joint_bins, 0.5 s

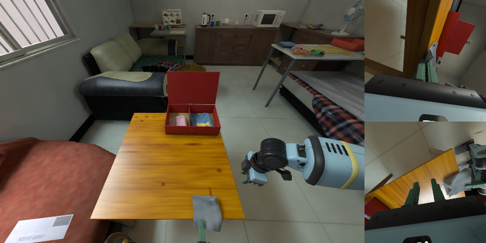R joints 108 60 -104 118 71 -67 -12, 424 -271 687, 2 6 -100, -96 26 0, 30. L joints 53 -8 -122 69 -43 -102 31, 278 -83 547, 96 -7 -27, 27 1 96, 3. Torso joints 331. Base. Head 0 45. Camera 220 0 1234, 71 0 -71, 0 -100 0

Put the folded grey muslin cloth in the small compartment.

128 128 128 128 128 128 128 70 128 140 153 162 135 132 100 0 128 128 128 128 128 128
